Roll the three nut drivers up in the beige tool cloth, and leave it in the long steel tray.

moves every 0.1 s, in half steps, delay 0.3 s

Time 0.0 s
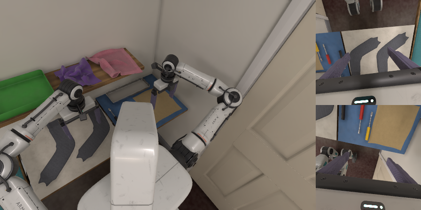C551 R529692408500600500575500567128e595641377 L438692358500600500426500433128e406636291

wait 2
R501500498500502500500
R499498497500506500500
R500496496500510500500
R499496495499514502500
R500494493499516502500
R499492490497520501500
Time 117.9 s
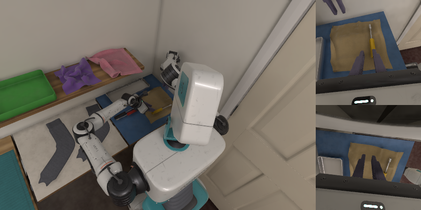C551 R542733479500600500559500419021e533641408 L514744436555573540558501418028e436683344

L398500476501496498500
L397500478501496498500
L398502479502496497500
L406502478502496497500
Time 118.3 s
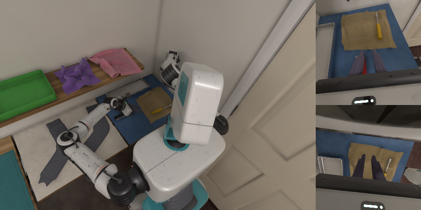C551 R542733479500600500559501419021e533641408 L492744431556571543560500420028e426685331

L443500487
L480500498
L499500502
hold
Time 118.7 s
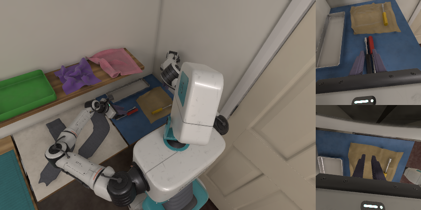C551 R541733478500600500559501419021e533641408 L471744427556569546563500422028e421688322

L502504501
L505518503
L508532507
L503526511
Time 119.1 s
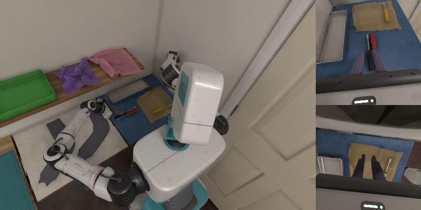C551 R542733478500600500559501419021e533641408 L470744427556569545563500422028e421688322

L496516511
L493514508
L498520503
L500514500
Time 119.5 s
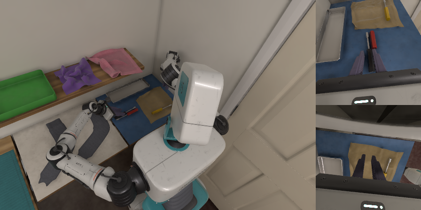C551 R542733479500600500559501419021e533641408 L470749429556569545563500422028e423691324

L500504500
hold
L500500500500500500472
hold
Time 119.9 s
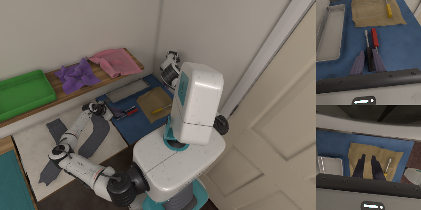C551 R541733479500600500559501419021e533641408 L470752429556569545563500422028e424692325

hold
hold
hold
hold
